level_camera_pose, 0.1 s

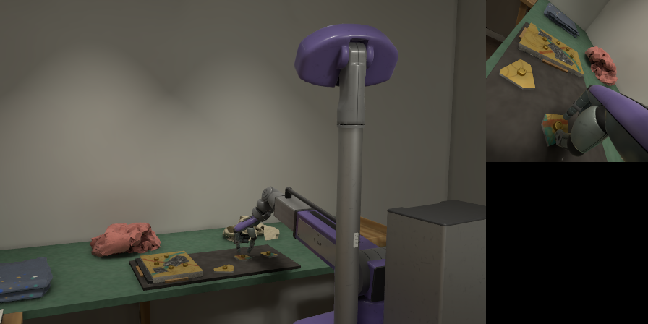R 3 550 1784, 2 100 0, -99 2 12, 7, tips 15 29 122, 15 66 123, 6 36 86, -8 31 78, -18 32 70. Base. Camera 601, 0 12 99, 100 0 0
R501637696502600500401502512007t500500500i500500500m500500500r500500500l500500500 B500500500

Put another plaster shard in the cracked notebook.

R501639696502600500401502511007r500499500
